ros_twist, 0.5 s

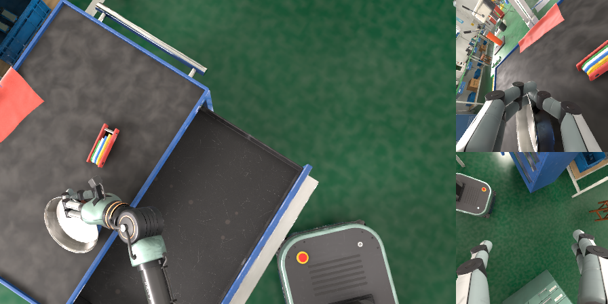R 653 -250 1162, 12 34 -93, 92 30 23, 126, tips 0 -75 146, 12 74 147, -12 74 147. L 506 704 1054, 42 71 -56, 31 -70 -65, 0, tips 0 3 142, 12 -1 143, -12 -4 145. Camera 402 355 2117, 12 -2 -99, -22 -98 -1

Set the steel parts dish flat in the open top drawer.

right_twist: {linear: {x: 0.000, y: 0.000, z: 0.000}, angular: {x: 0.00, y: 0.00, z: 0.00}}
right_gripper: {position: 0.126}
right_thumb: {thumb_x: 0.000, thumb_y: 0.000, thumb_z: 0.000}
right_index: {index_x: 0.000, index_y: 0.000, index_z: 0.000}
right_middle: {middle_x: 0.000, middle_y: 0.000, middle_z: 0.000}
left_twist: {linear: {x: -0.001, y: -0.001, z: 0.012}, angular: {x: 0.00, y: 0.00, z: 0.00}}
left_gripper: {position: 0.000}
left_thumb: {thumb_x: 0.000, thumb_y: -0.001, thumb_z: -0.001}
left_index: {index_x: 0.000, index_y: 0.000, index_z: 0.000}
left_middle: {middle_x: 0.000, middle_y: 0.000, middle_z: 0.000}
